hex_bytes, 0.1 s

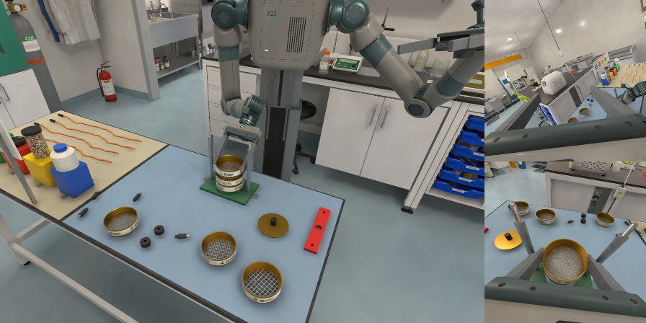R -38 602 836, -36 61 -70, -89 0 46, 104. L 464 155 734, -93 7 -37, -34 27 90, 128. Base. Camera 712, 1 57 82, 100 -2 0

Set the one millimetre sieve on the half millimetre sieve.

7DC80281D80080080044F800800800800800800000800800800
